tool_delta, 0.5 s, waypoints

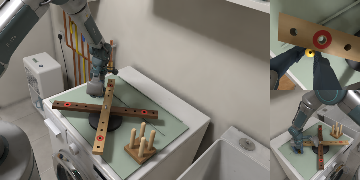R -105 694 863, 0 100 0, -4 0 -100, 28. Camera 716, 6 60 80, 99 -10 0

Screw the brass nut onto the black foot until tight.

R500501461500500499473
